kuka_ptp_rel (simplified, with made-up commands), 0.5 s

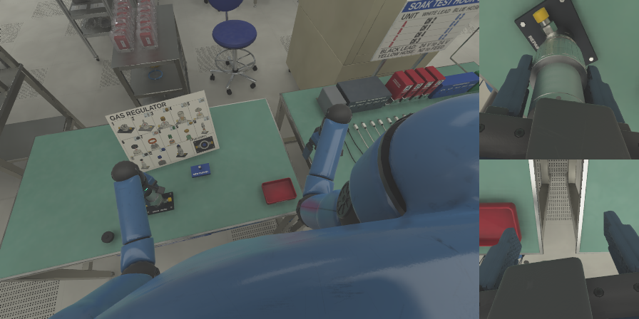R joints 43 11 100 0 -111 -43, 385 -496 177, 0 0 -100, 0 -100 0, 94. L joints -3 9 90 0 -98 43, 491 196 104, 0 0 -100, 64 -77 0, 58. Torso joints 828. Base. Camera 91 -25 916, 45 -19 -87, -39 -92 0

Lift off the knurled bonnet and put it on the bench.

R: PTP_REL {A1 -0.08, A2 0.00, A3 0.04, A4 -0.03, A5 -0.03, A6 0.07}
L: PTP_REL {A1 1.57, A2 1.40, A3 10.77, A4 -0.13, A5 -12.17, A6 -12.83}
L: GRIP(47.7)
